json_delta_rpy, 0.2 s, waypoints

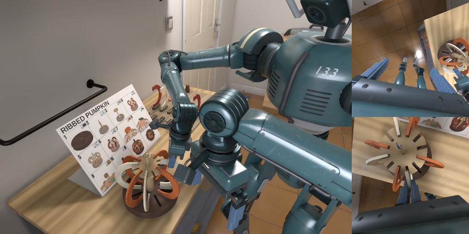R 424 -173 162, 18 -11 -98, -50 -86 0, 6. L 477 109 327, 0 0 -100, 0 -100 0, 110. Base. Camera 686 334 719, -41 -73 -54, -87 49 -1

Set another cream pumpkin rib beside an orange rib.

{"right": {"position": {"x": -0.4, "y": 0.0, "z": -2.6}, "grip": 0.00}, "left": {"position": {"x": 0.0, "y": 0.1, "z": 0.0}}, "base": {"forward": -0.1, "left": -0.1, "turn_left": 0.0}}
